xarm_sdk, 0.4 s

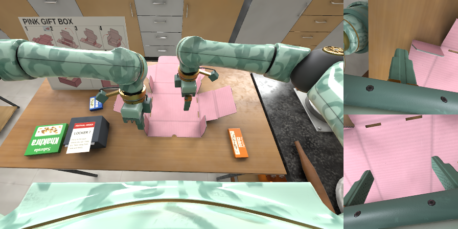R 482 -55 885, 0 0 -100, -100 -5 0, 100. L 337 106 915, -27 1 -96, 96 -8 -27, 0. Base. Head 0 60. Camera 141 0 1336, 50 0 -87, 0 -100 0
right.set_servo_cartesian([481.7, -55.5, 884.7, 179.7, 0.0, -87.0])
right.set_gripper_position(772)
left.set_servo_cartesian([337.0, 105.8, 914.9, -164.4, 0.6, 85.5])
left.set_gripper_position(0)
base.move(0.0, 0.0, 0.0)
head.move(-0.1, 60.3)

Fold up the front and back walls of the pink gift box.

right.set_servo_cartesian([481.2, -51.1, 878.4, 179.3, -0.2, -90.8])
left.set_servo_cartesian([330.2, 105.3, 910.7, -163.2, 0.0, 88.9])
left.set_gripper_position(1)
base.move(-0.1, 0.0, 0.0)
head.move(-0.2, 60.2)
